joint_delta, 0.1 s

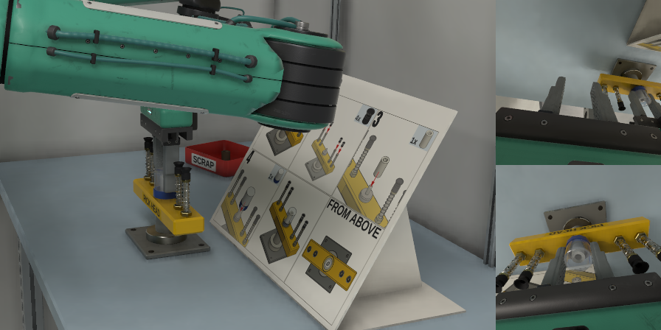R joints 81 3 -92 105 80 -90 97, 406 119 100, 0 0 -100, -11 99 0, 35. L joints 80 61 -75 116 99 -103 63, 468 298 188, -21 -2 -98, 10 -100 0, 38. Torso joints 660. Base. Camera 173 -1055 460, 28 92 -27, 96 -29 2

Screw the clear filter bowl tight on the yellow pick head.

R489500511501487485776466 L501500500500501499500500
